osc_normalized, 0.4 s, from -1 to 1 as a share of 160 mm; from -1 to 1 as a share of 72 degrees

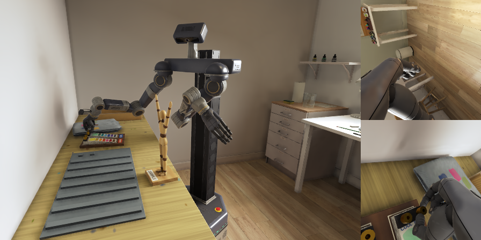R 481 -507 51, -1 1 -100, 13 -99 -1, 4, tips 16 33 106, 18 61 108, 6 44 67, -9 40 59, -21 39 53. L 200 342 185, -70 29 -65, -58 -76 29, 96, tips 15 12 123, 21 -106 124, 4 -106 125, -13 -107 122, -28 -104 102. Base. Camera 1057 882 533, -70 -66 -27, -69 72 1

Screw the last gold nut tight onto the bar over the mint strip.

[0.000, -0.007, -0.001, 0.003, 0.000, 0.619, 0.85, 0.000, 0.000, 0.000, 0.000, 0.000, 0.000, 0.000, 0.000, 0.000, 0.000, 0.000, 0.000, 0.000, 0.000, 0.000, -0.002, -0.002, 0.001, 0.000, 0.000, 0.000, -1.00, 0.000, 0.000, 0.000, 0.000, 0.000, 0.000, 0.000, 0.000, 0.000, 0.000, 0.000, 0.000, 0.000, 0.000, 0.000, 0.000, 0.000, 0.000]
